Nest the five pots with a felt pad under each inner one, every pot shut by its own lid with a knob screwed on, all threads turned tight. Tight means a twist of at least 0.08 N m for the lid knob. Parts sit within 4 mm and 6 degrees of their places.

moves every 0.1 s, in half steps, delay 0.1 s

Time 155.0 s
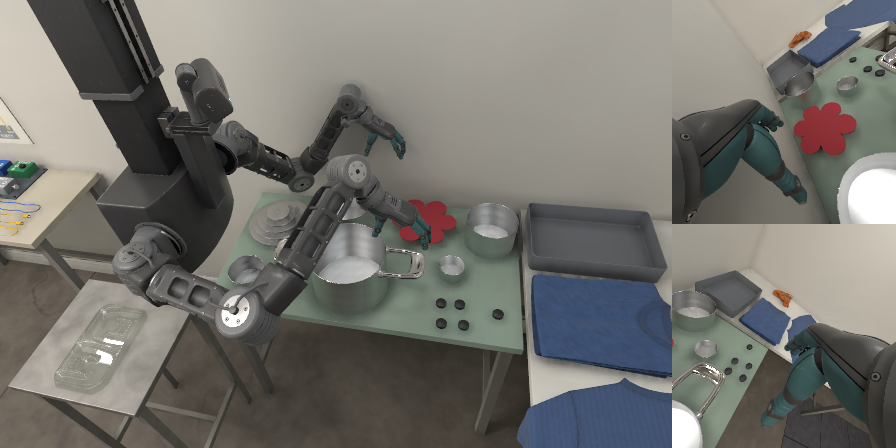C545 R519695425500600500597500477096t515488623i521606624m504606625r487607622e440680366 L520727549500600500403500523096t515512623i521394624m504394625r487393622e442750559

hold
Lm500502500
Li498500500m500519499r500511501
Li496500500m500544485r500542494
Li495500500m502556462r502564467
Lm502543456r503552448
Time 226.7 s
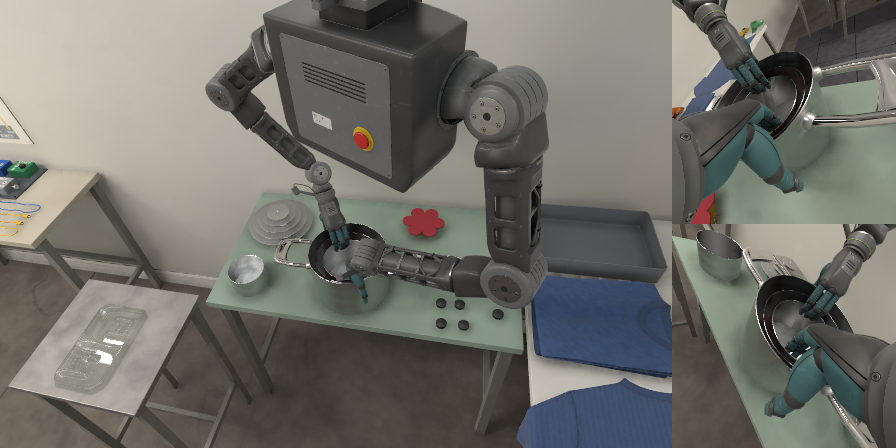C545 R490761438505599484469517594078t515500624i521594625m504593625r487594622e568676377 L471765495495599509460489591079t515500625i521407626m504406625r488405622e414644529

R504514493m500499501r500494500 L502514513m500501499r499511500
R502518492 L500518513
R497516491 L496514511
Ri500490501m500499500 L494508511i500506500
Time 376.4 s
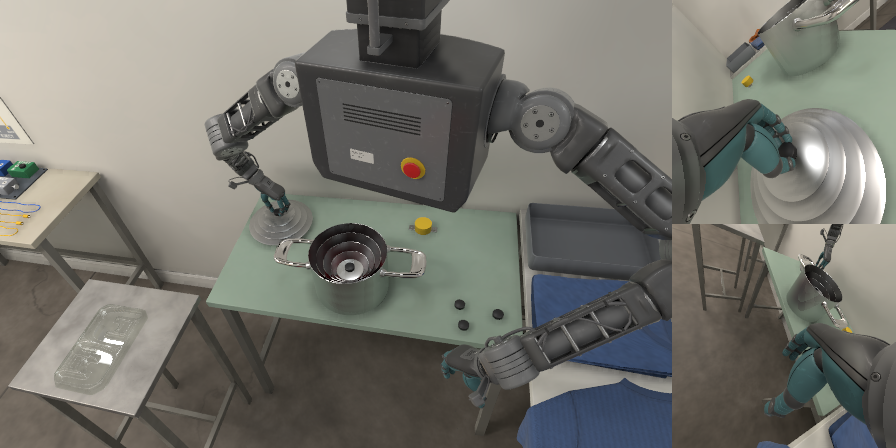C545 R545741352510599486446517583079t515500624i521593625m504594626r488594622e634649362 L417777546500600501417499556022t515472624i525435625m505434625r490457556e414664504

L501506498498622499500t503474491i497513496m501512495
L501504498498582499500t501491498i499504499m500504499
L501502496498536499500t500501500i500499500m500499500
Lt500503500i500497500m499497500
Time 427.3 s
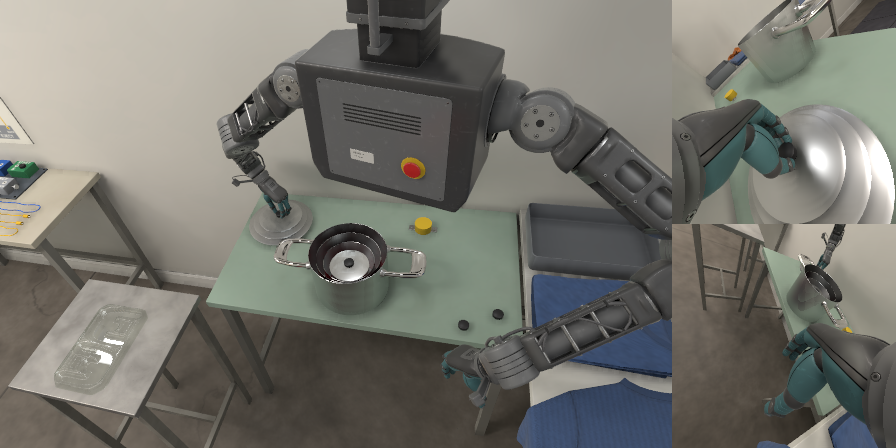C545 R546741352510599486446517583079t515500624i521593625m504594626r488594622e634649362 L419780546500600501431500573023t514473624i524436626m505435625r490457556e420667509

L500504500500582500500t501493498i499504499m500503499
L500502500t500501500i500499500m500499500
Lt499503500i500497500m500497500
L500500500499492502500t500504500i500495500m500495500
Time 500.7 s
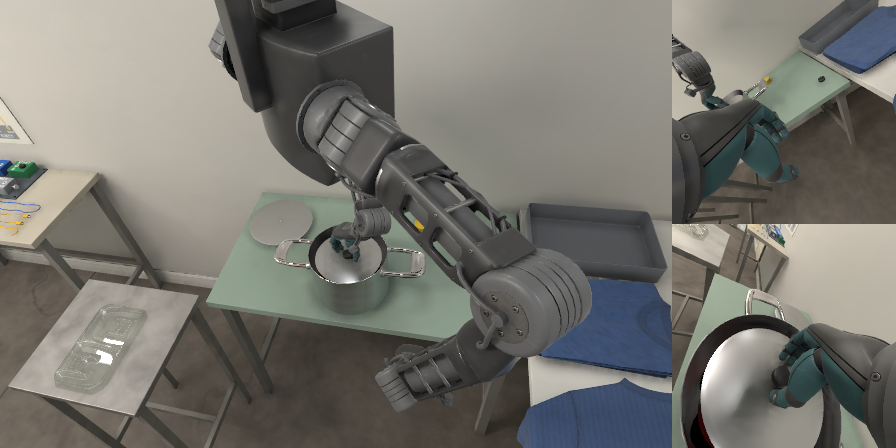C545 R484754466501600504428498570050t515513624i524580625m507578625r490541564e487658521 L520741354500600496476496403047t515484624i524422625m507422625r490459566e545611319

R502500501t501496500
R502492501
R500470500t501500500
R500448500t500502500
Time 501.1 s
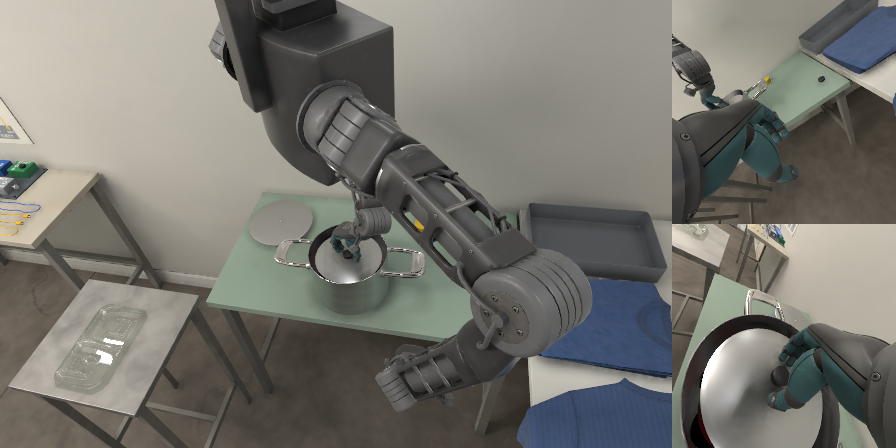C545 R484752466501600504428498569053t516510624i524578625m506578625r490540566e487657522 L520741354500600496476496403047t515484624i524422625m507422625r490459566e545611319

R500436500t500507500i499498500m500498499r500500499
R502440501t499503500i500499500m500500499r501500500
R500462500t499503500i500501500m500501500r500500501
Rr500500501
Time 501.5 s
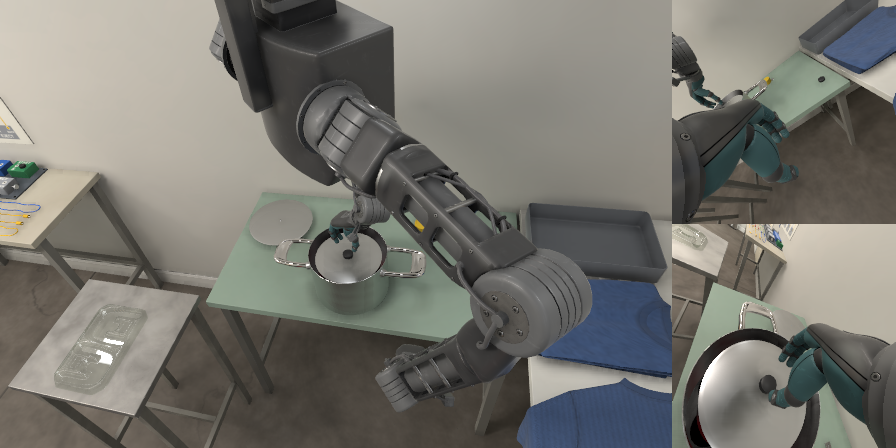C545 R484741466501600504428498569048t515514624i524577625m506577625r490540566e489653526 L520741354500600496476496403047t515484624i524422625m507422625r490459566e545611319

R498498499
R500500500
hold
B498502500
B492507500
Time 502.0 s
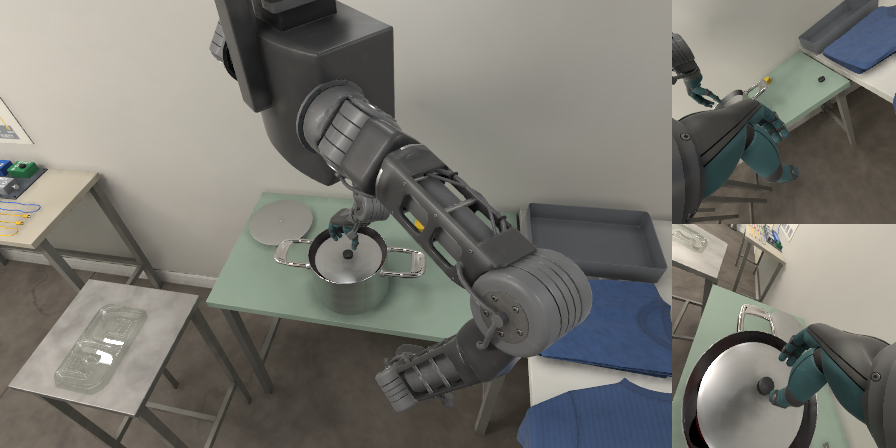C545 R484740466501600504428498569048t515515624i524579625m506578625r490540566e489653526 L520741354500600496476496403047t515484624i524422625m507422625r490459566e545611319

B484516500
B475526500
B466534500
B459540500
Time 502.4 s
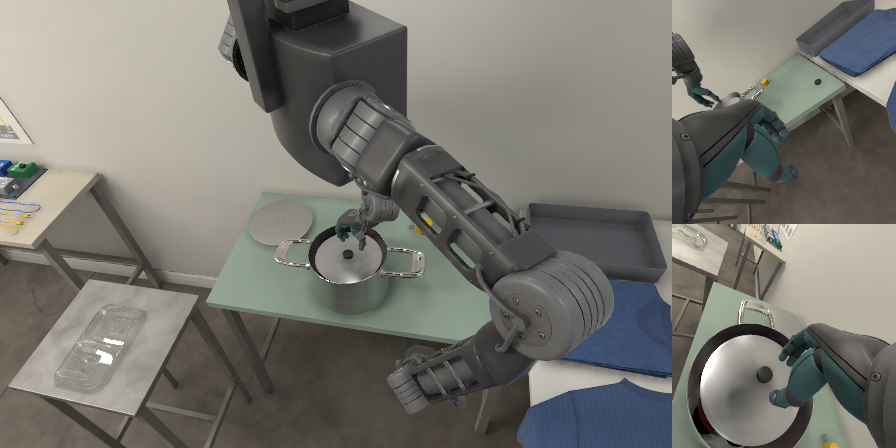C545 R494740463501600504428498569048t515515624i524579625m506578625r490540566e502653523 L529741351500600496476496403047t515484624i524422625m507422625r490459566e557611316

B455545500
B452549500
B450550500
B450550501
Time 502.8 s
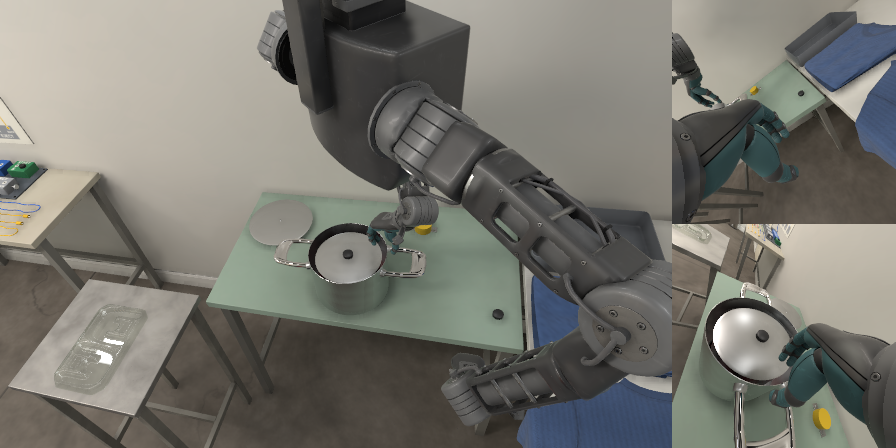C545 R519740457501600504428498569048t515515624i524579625m506578625r490540566e528653516 L554741345500600496476496403047t515484624i524422625m507422625r490459566e583611310

B453548501
B456544500
B462538500
B469531500
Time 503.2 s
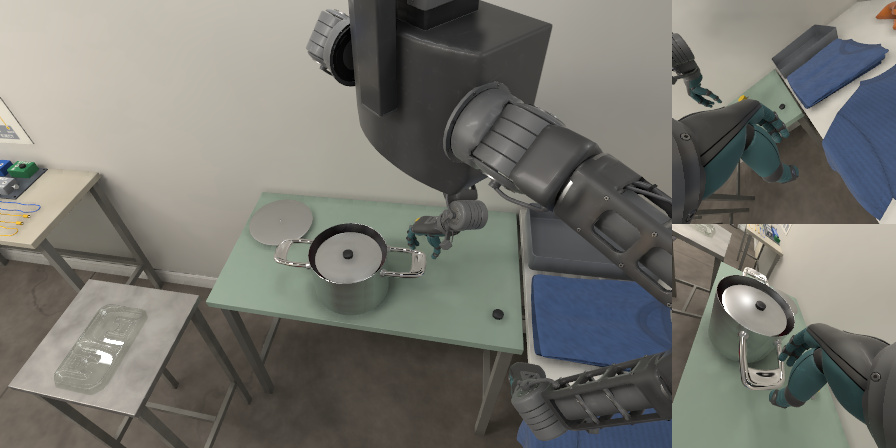C545 R545740450501600504428498569048t515515624i524579625m506578625r490540566e552653510 L581740339500600496476496403047t515484624i524422625m507422625r490459566e608611303

B477524500
B485515500
hold
hold
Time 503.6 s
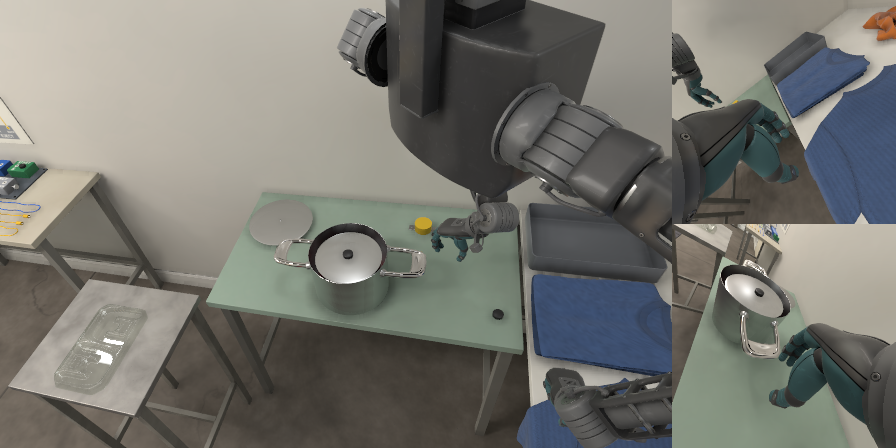C545 R557740447501600504428498569048t515515624i524579625m506578625r490540566e562653508 L593740336500600496476496403047t515484624i524422625m507422625r490459566e618611301

hold
hold
hold
hold
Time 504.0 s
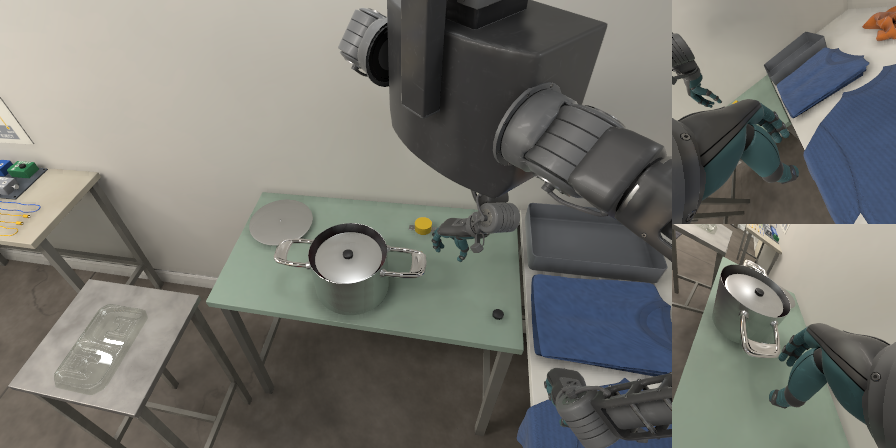C545 R556740448501600504428498569048t515515624i524579625m506578625r490540566e561653508 L592741336500600496476496403047t515484624i524422625m507422625r490459566e617611301

R513510494500474500500
R526520485500444500500
R540534479500416500500
R546544475498404499500
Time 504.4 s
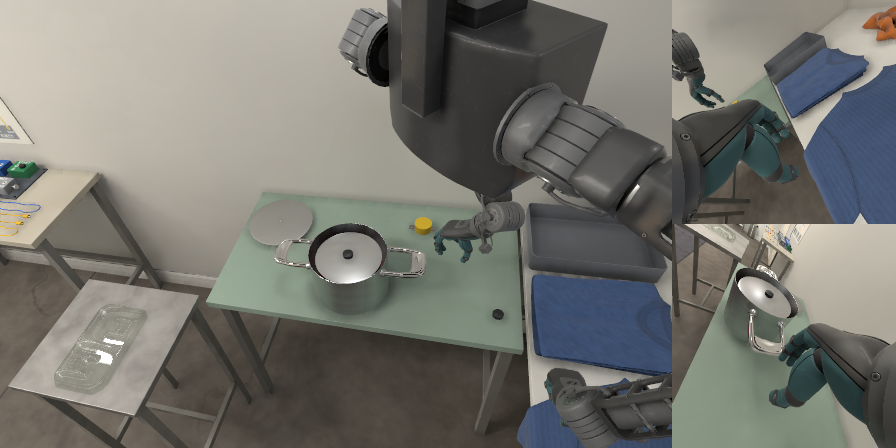C545 R560743446500600504413498550048t515515624i524579625m506578625r490540566e557656509 L592741336500600496476496403047t515484624i524422625m507422625r490459566e617611301

R549552472498396499500
R549554472498396499500
R549558472499394497500
R549560472499394497500
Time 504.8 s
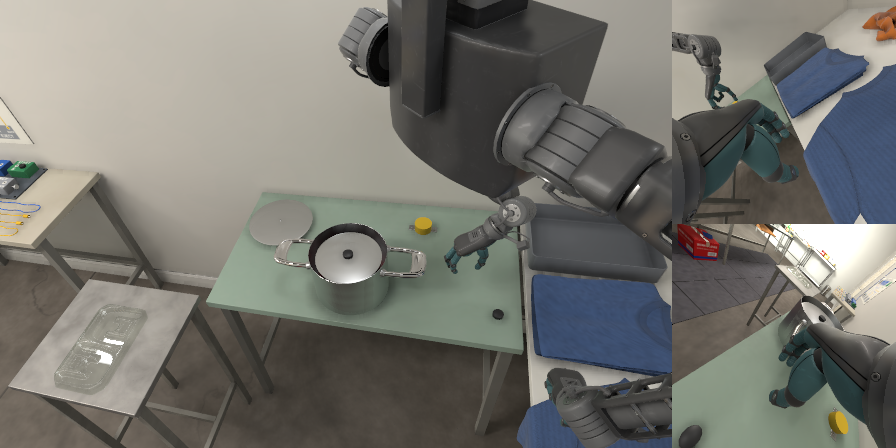C545 R570753440498600503402498481048t515515624i524579625m506578625r490540566e548663509 L592741336500600496476496403047t515484624i524422625m507422625r490459566e617611301

R549560472499394497500e437536493
R549560472499396496500
R549560472499396496500
R549560472499394496500
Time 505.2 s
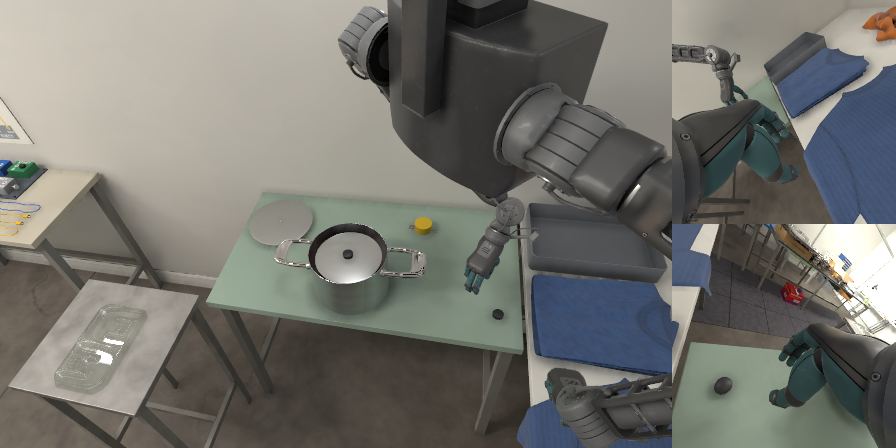C545 R579765434498600501439499421048t515515624i524579625m506578625r490540566e537670506 L592741336500600496476496403047t515484624i524422625m507422625r490459566e617611301

R549560472499394496500
R545558470499398496500
R540550475499416496500
R529540480501436496500
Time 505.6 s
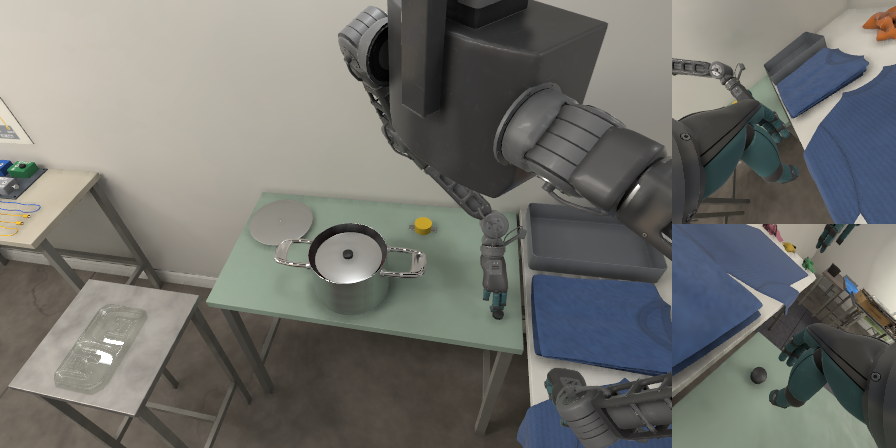C545 R589777429499600500506500400048t515515624i524579625m506578625r490540566e529675498 L592741336500600496476496403047t515484624i524422625m507422625r490459566e617611301

R519522487501464496500
hold
R503500499
hold
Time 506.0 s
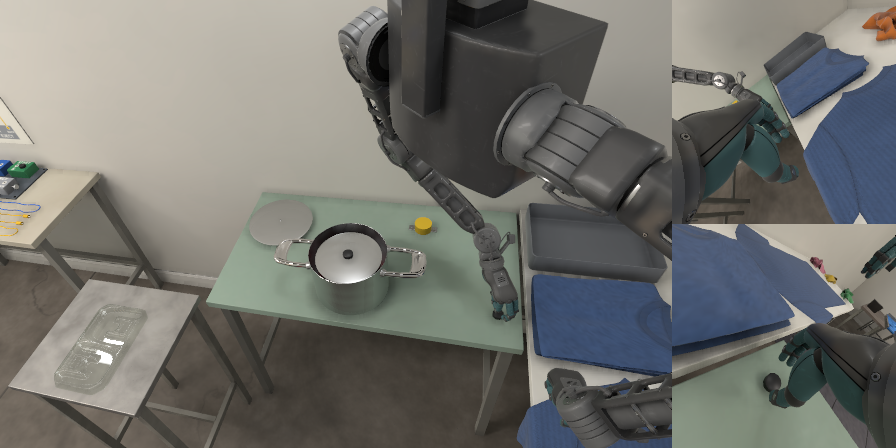C545 R592781427500600500528500404048t515515624i524579625m506578625r490540566e528676494 L592741336500600496476496403047t515484624i524422625m507422625r490459566e617611301

hold
hold
hold
R498518499
R496536499
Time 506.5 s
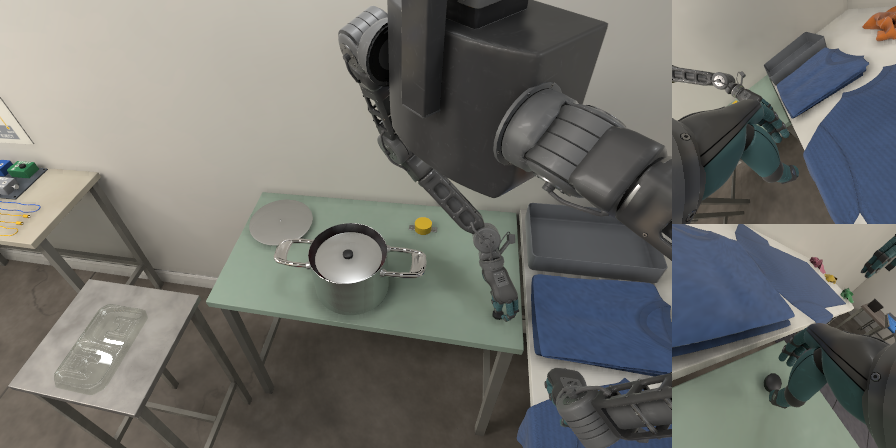C545 R592782427500600500528500404048t515515624i524579625m506578625r490540566e528677493 L592741336500600496476496403047t515484624i524422625m507422625r490459566e617611301

R494544498499500502500
R497536497
R498526499
R498518499
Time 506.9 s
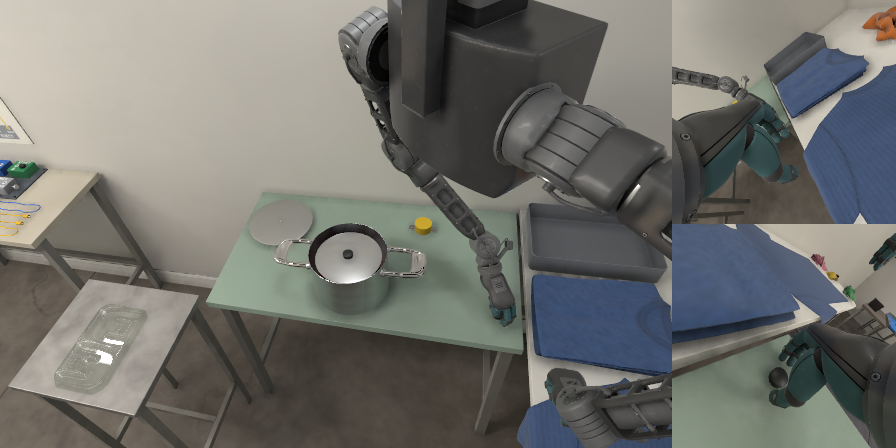C545 R591789427500600500528500404048t515515624i524579625m506578625r490540566e531677486 L592741336500600496476496403047t515484624i524422625m507422625r490459566e617611301

R498510499
hold
R497506501m500501500
Rt501501500
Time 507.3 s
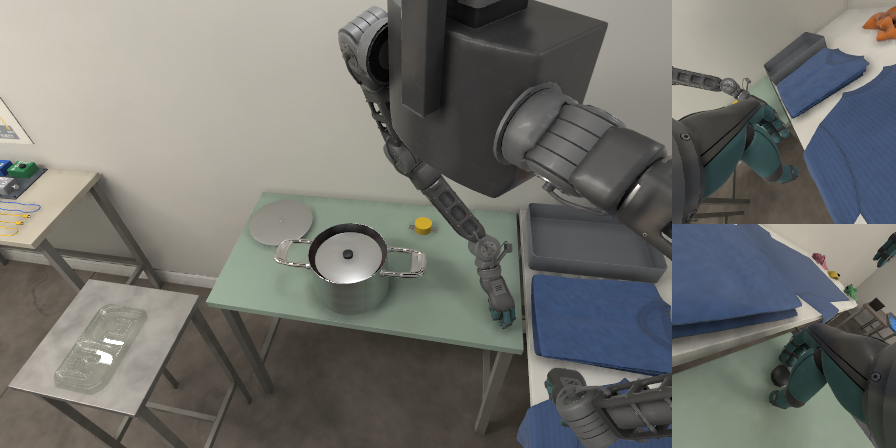C545 R591791427500600500528500404049t514514624i524578625m506578625r490540566e531677485 L592741336500600496476496403047t515484624i524422625m507422625r490459566e617611301

hold
R497502501t501506500i500495500m500496500
R499496502t501505500
R499494502t501512500i500488500m500489500
Rt500511500i500488500m500489500
Rt500510500i500488500m500489500
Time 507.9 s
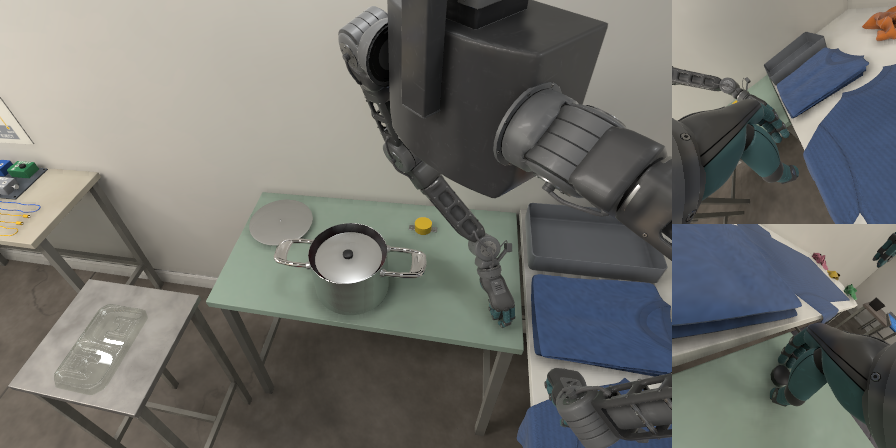C545 R591790427500600500528500404034t515522624i524570625m506571625r490540566e531677486 L592741336500600496476496403047t515484624i524422625m507422625r490459566e617611301

R500498500t500510500i500495500m500495500
Rt500503499i499498499m500499499
Rt501513496i499494498m500496498r500500497
Rt502522492i498489496m499490495
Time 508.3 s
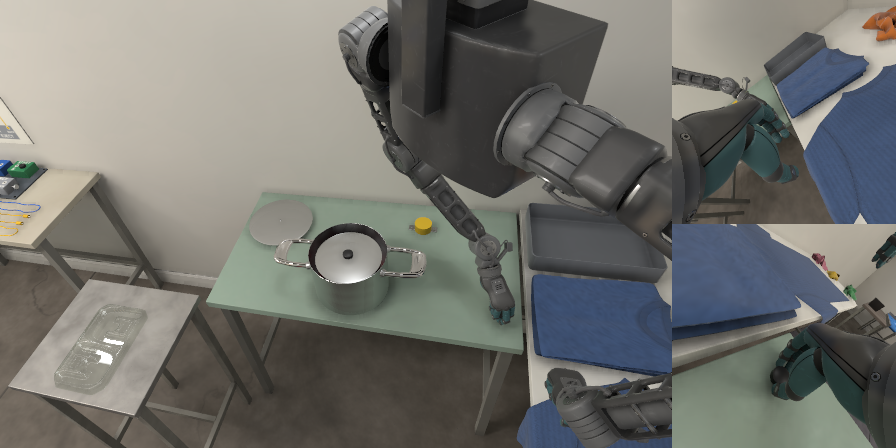C545 R591790427500600500528500404026t515525625i524566626m506566625r490540566e531677486 L592741336500600496476496403047t515484624i524422625m507422625r490459566e617611301

Rt503525492i498487496m499489496r500500497
Rt503524492i498485495m499487495r500500497
Rr500500497
Rr500500497
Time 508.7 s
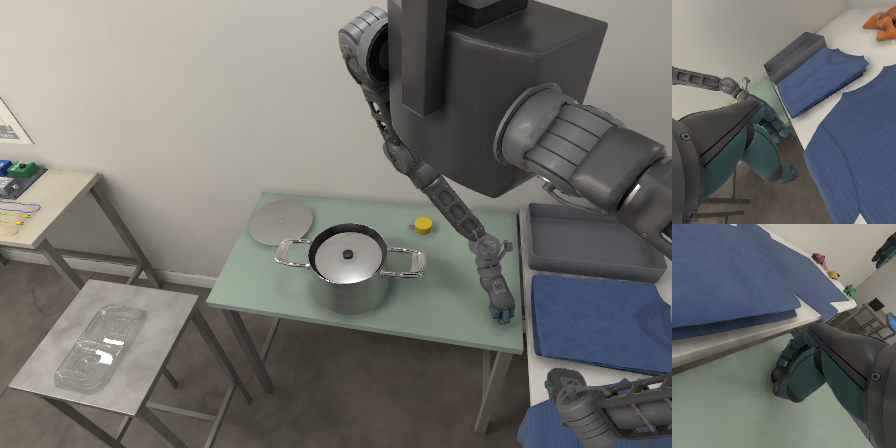C545 R591790427500600500528500404023t515527624i524565625m505565625r490540562e531677486 L592741336500600496476496403047t515484624i524422625m507422625r490459566e617611301

Rr500500497
hold
R499496502i497486496r500501497
R495472509e480500536
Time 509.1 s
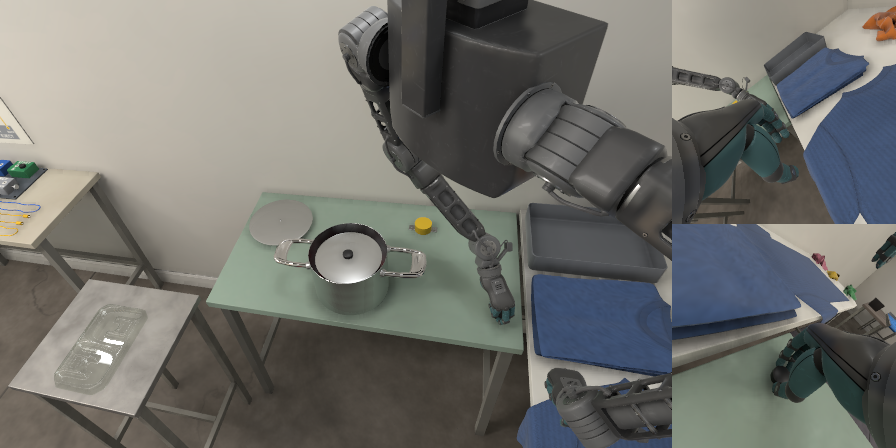C545 R591790427500600500528500404023t515527624i525565625m505565625r490541559e531677487 L592741336500600496476496403047t515484624i524422625m507422625r490459566e617611301

R488444524e463496570
R473420550r500501499
R457410575
R449406589
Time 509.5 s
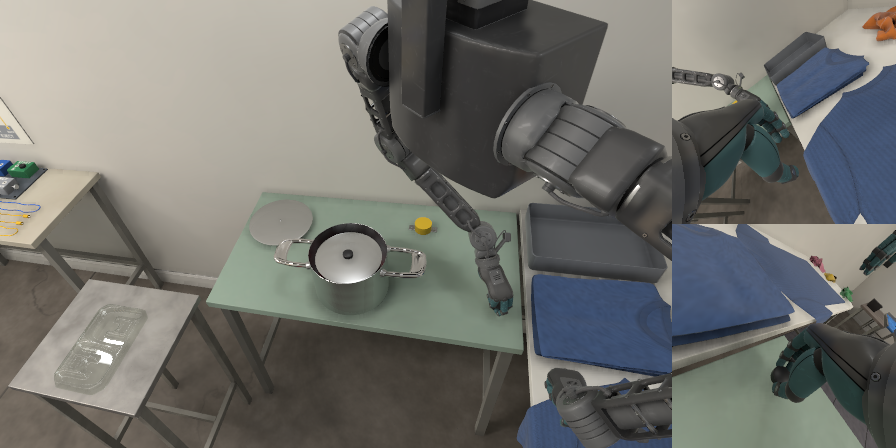C545 R588778433500600500528500404023t515527624i524565626m505565625r490542557e520674505 L592740336500600496476496403047t515484624i524422625m507422625r490459566e617611301

R445406592
R447406592e425442602
R445408592e424434593
R447408592e428424586
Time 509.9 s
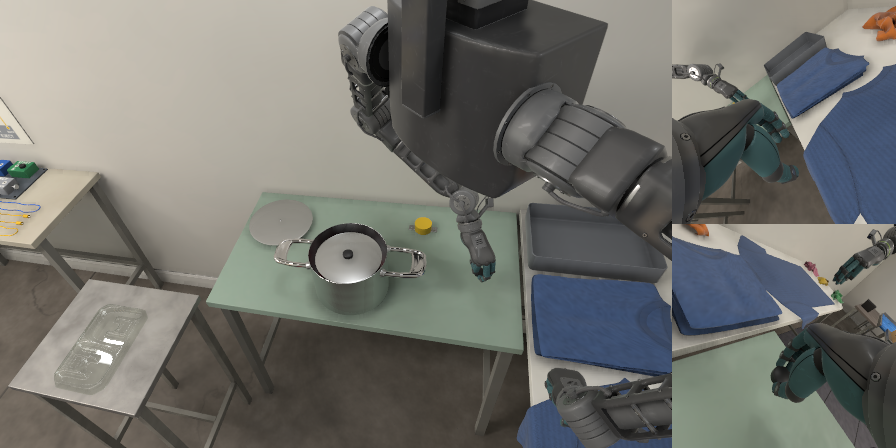C545 R577759452500600500528500404023t515527624i524565626m505565625r490542556e505663526 L592741336500600496476496403047t515484624i524422625m507422625r490459566e617611301

R450412589e435418578
R459426575
R468446555
R485470529
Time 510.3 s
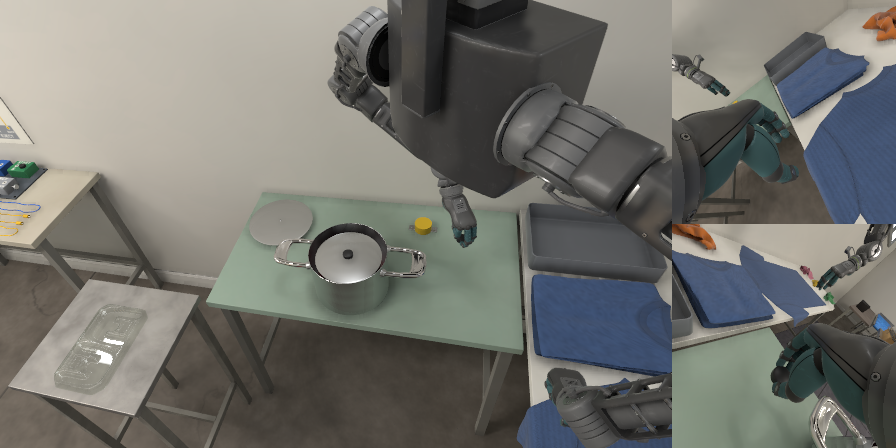C545 R567743468500600500528500404023t515527624i524565626m505565625r490542556e494649538 L592741336500600496476496403047t515484624i524422625m507422625r490459566e617611301

R494490511
hold
Rt502524492m501489496r500501499
hold
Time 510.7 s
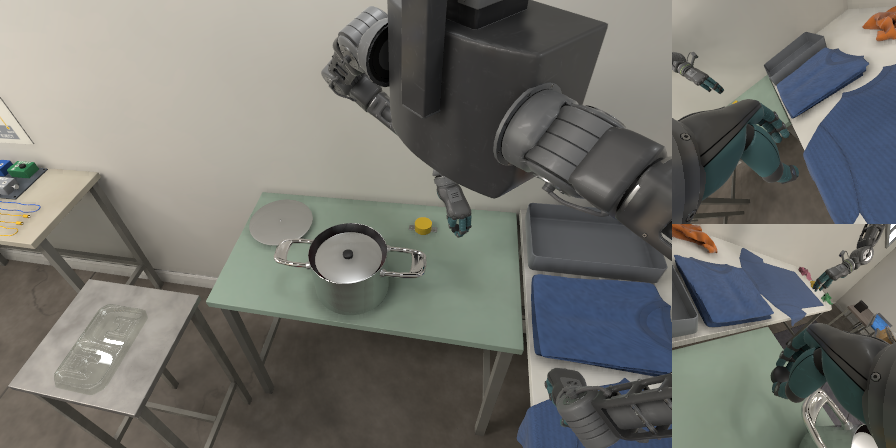C545 R566740470500600500528500404023t515527624i524565626m505565625r490542556e493647539 L592741336500600496476496403047t515484624i524422625m507422625r490459566e617611301

R500500500 B502498500
B507493500
B515485500
B523477500
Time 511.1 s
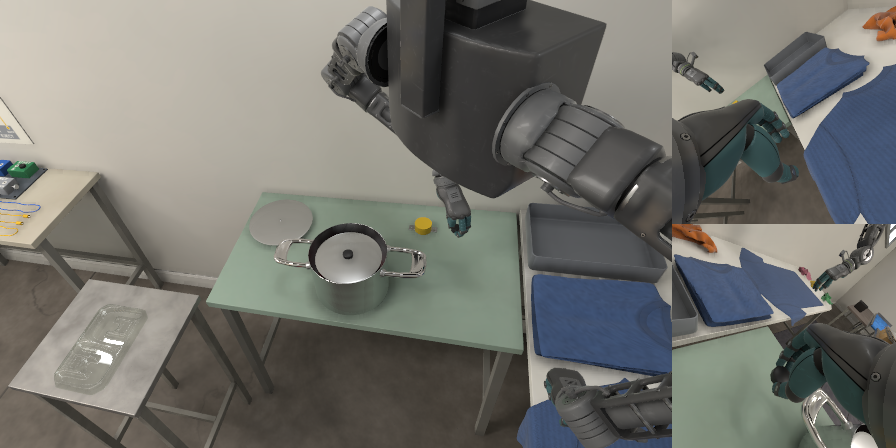C545 R564740470500600500528500404023t515527624i524565626m507565625r490543556e490647540 L590740337500600496476496403047t515484624i524422625m507422625r490459566e614611302

B530469500
B537463500
B543457500
B547453500
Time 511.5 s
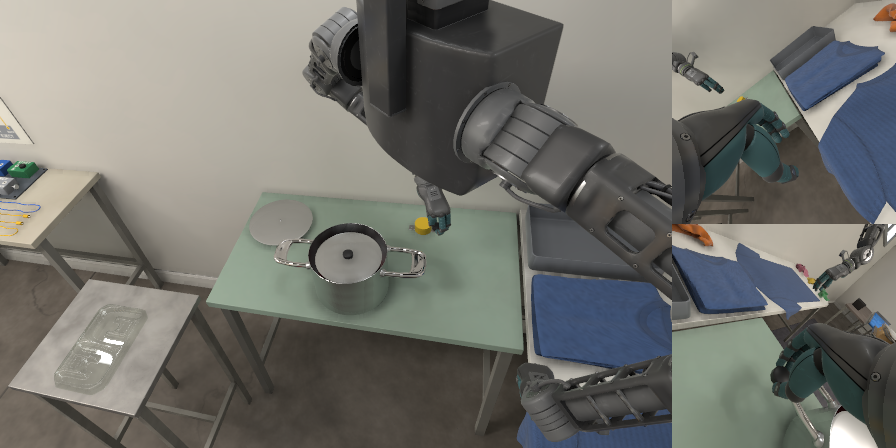C545 R546740475500600500528500404023t515527624i524565626m507565625r490543556e471647545 L573741341500600496476496403047t515484624i524422625m507422625r490459566e594611307

B549450500
B551449500
B551448500
B550449500
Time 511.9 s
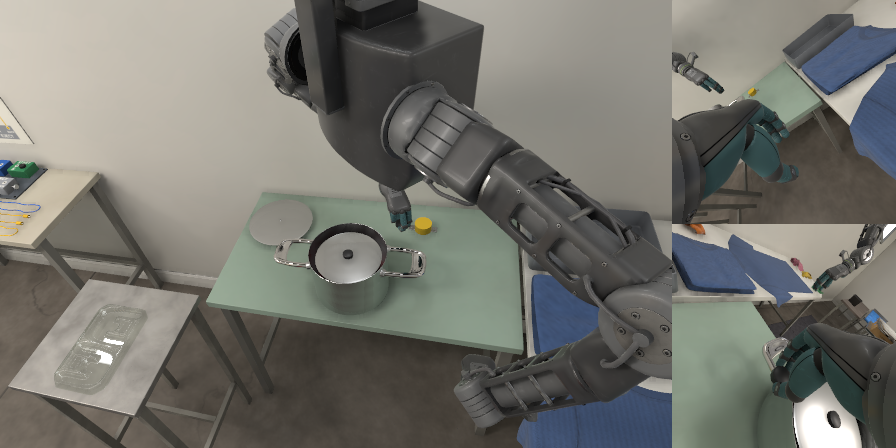C545 R519740482500600500528500404023t515527624i524565626m507565625r490543556e443647552 L545741348500600496476496403047t515484624i524422625m507422625r490459566e566611314

B548452500
B544456500
B539461500
B533467500
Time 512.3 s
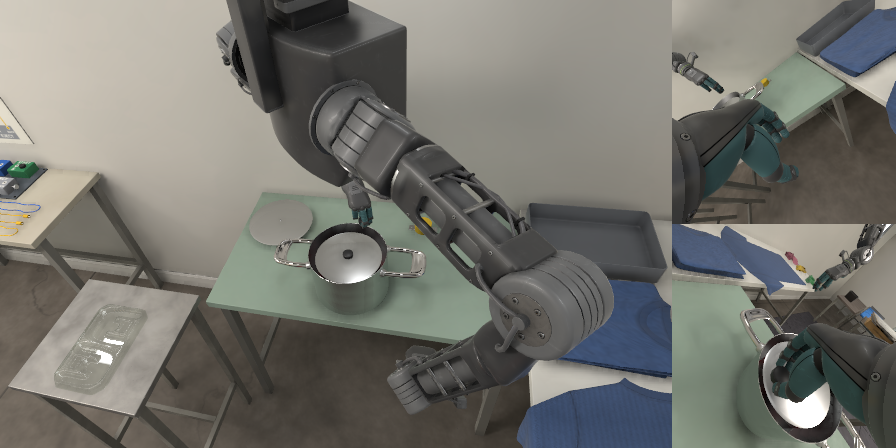C545 R492740488500600500528500404023t515527624i524565626m507565625r490543556e418647558 L519741354500600496476496403047t515484624i524422625m507422625r490459566e542611320

B526474500
B519481500
B511489500
hold
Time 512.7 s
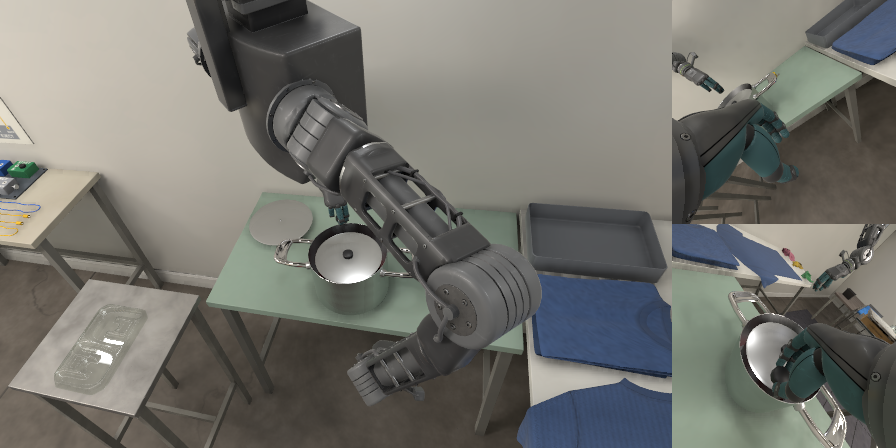C545 R479740492500600500528500404023t515527624i524565626m507565625r490543556e406647561 L505741358500600496476496403047t515484624i524422625m507422625r490459566e530611323

hold
hold
hold
hold
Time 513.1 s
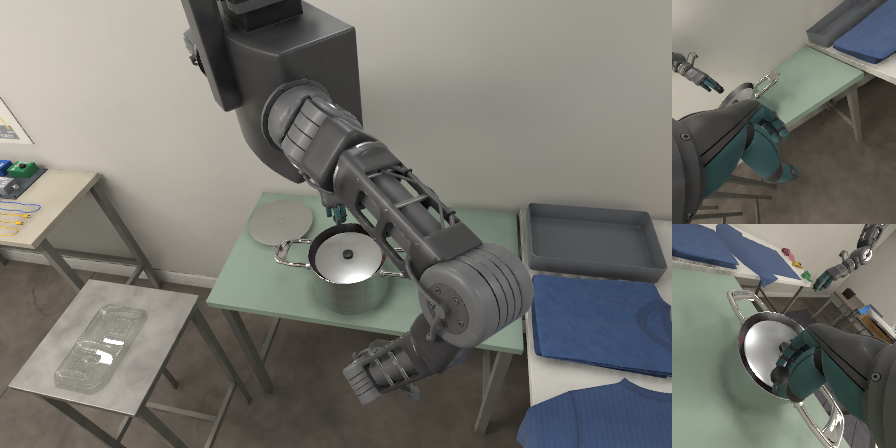C545 R479740492500600500528500404023t515527624i524565626m507565625r490543556e406647561 L505741358500600496476496403047t515484624i524422625m507422625r490459566e530611323

hold
R479502519500492500500
R453506542500482500500
R424510568500472500500
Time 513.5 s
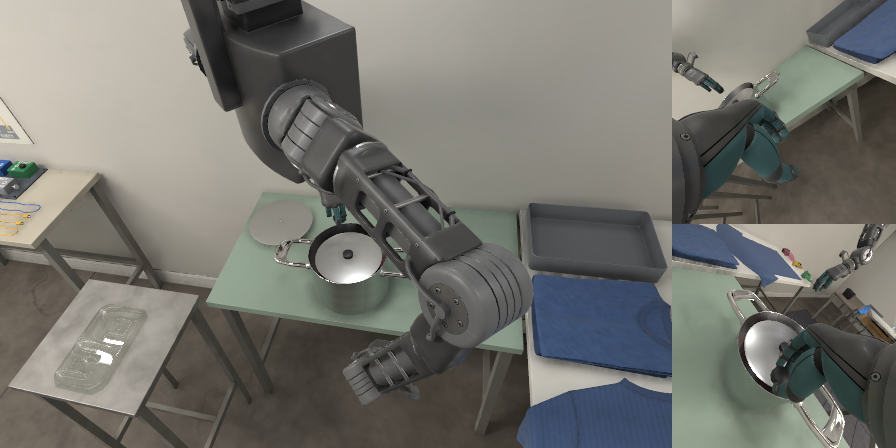C545 R476740494500600500531500405023t515527624i524565626m507565625r490543556e402644562 L505740358500600496476496403047t515484624i524422625m507422625r490459566e530611323

R412514579500466500500
R405520587500464500500
R405528585500464500500
R423534570500470500500
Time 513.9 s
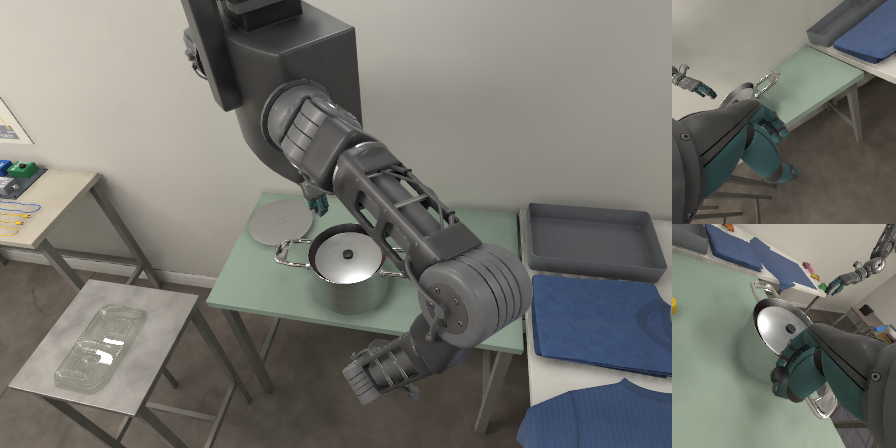C545 R459744509500600500552500414023t515527624i524565626m507565625r490543556e391630566 L505741358500600496476496403047t515484624i524422625m507422625r490459566e530611323

R441536553500478500500e478484497
R455538542502482501500e473500487
R453540542502482501500e463508478
R453542542502482501500e457514470
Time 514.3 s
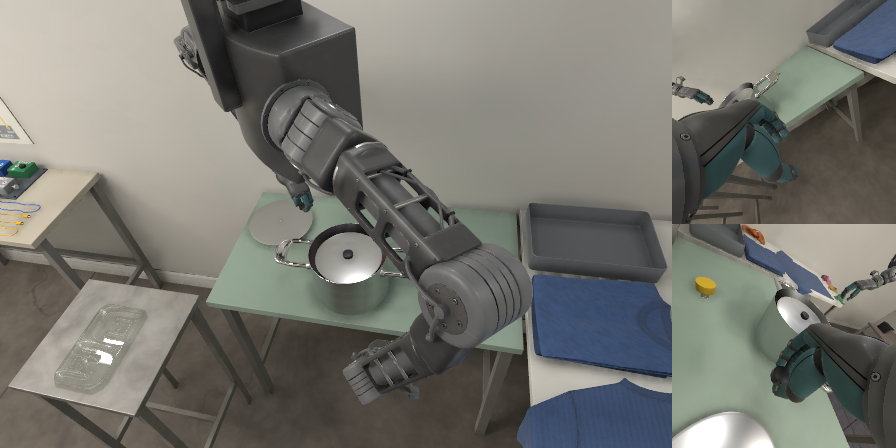C545 R448750519500600500564500423023t515527624i524565626m507565625r490543556e387628565 L505741358500600496476496403047t515484624i524422625m507422625r490459566e530611323

R453542542500484500500e458518466
R454544540500484500500e461520464
R447552548501480498500t504524492i498485495e456528452
R432566560501474498500
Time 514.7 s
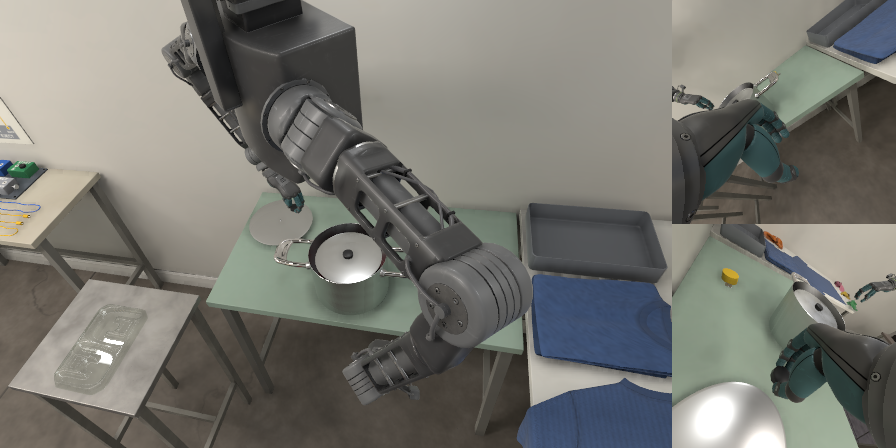C545 R437760528499600499574500432023t515527624i524565626m507565625r490543556e377633556 L505741358500600496476496403047t515484624i524422625m507422625r490459566e530611323

R421576569500470500500
R421580569502470501500
R443574553503478499500
R466566529502486501500
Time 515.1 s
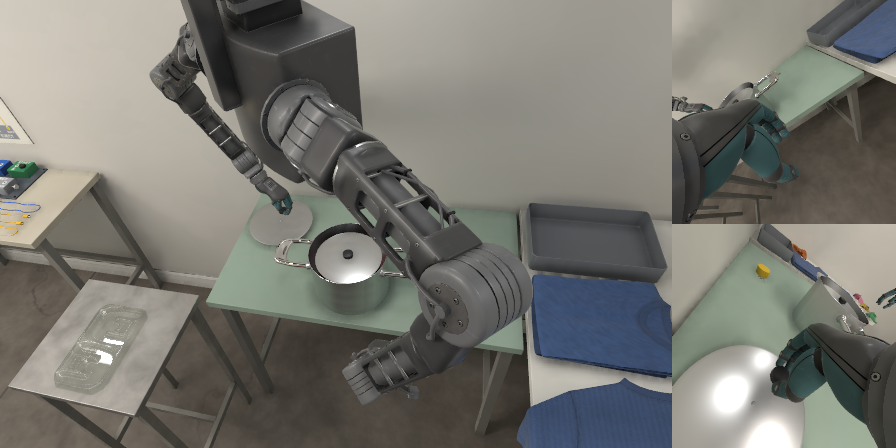C545 R422775541500600500586500448023t516527624i525565626m507565625r490543556e371644541 L505741358500600496476496403047t515484624i524422625m507422625r490459566e530611323

R490544512
R499520504
R499504502
hold
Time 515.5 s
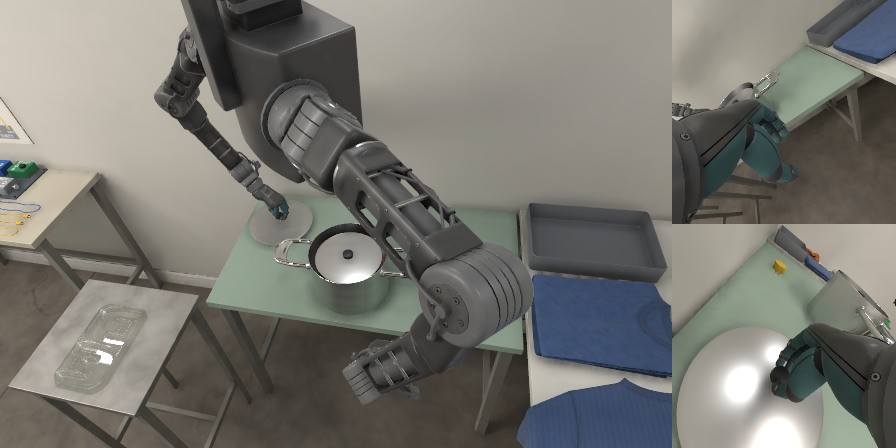C545 R419782544500600500588500452023t516527624i525565626m507565625r490543556e373649538 L505741358500600496476496403047t515484624i524422625m507422625r490459566e530611323

hold
hold
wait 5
R502504501
R502510501
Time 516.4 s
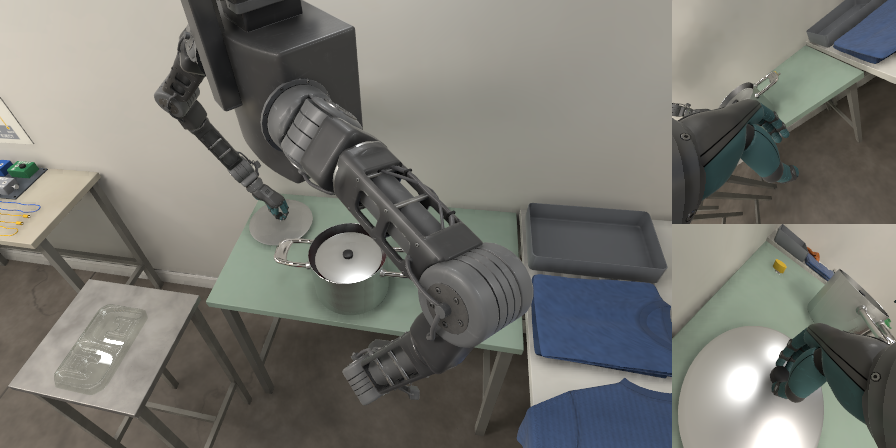C545 R419782544500600500587500451023t516527624i525565626m507565625r490543556e373650538 L505741358500600496476496403047t515484624i524422625m507422625r490459566e530611323

R503512499
R501510498
R500508500
R499508502501500498500
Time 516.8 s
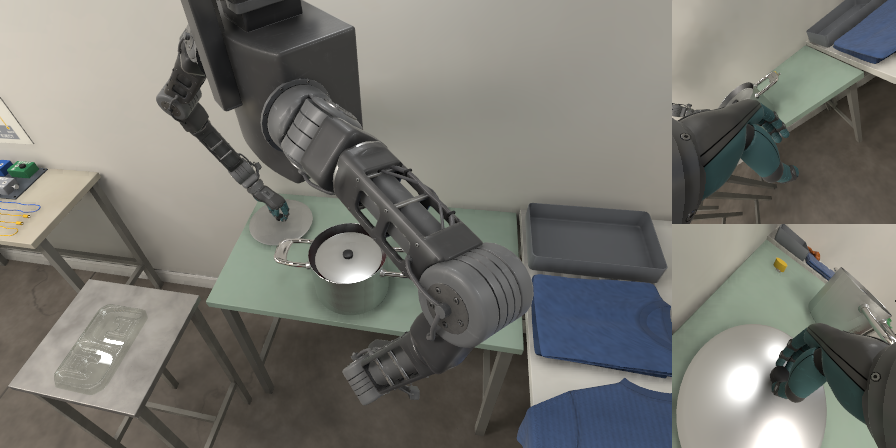C545 R420784544500600500587500451023t516527624i525565626m507565625r490543556e374652537 L505741358500600496476496403047t515484624i524422625m507422625r490459566e530611323

R499508502
R500510500
hold
hold
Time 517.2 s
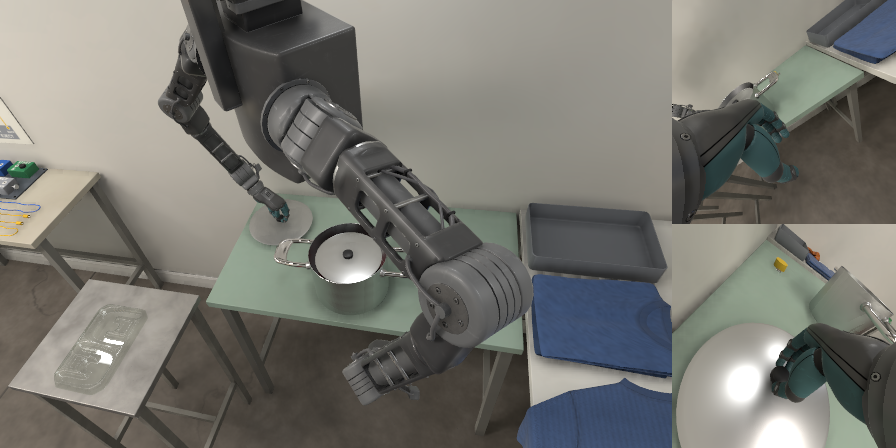C545 R420786544501600500587500451023t516526624i525564626m507565625r490543556e375653535 L505741358500600496476496403047t515484624i524422625m507422625r490459566e530611323

hold
hold
R502504501500548500500t502526491i497485494m499488495
R500506500500598500500t502527491
R501504503499628502500i497485495
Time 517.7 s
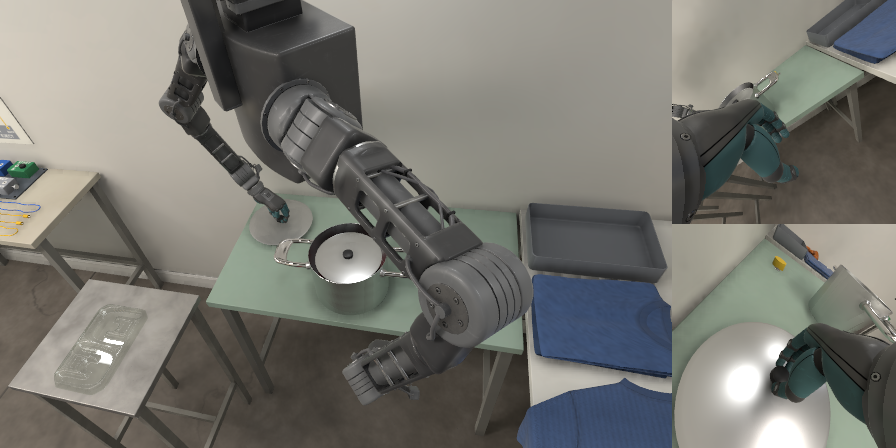C545 R420786544501600500576499435023t515526624i524564625m506564625r490543556e380654540 L505741358500600496476496403047t515484624i524422625m507422625r490459566e530611323

R499504502499632502500
R499504502499632502500
R499504502502632501500
R499502504502632501500
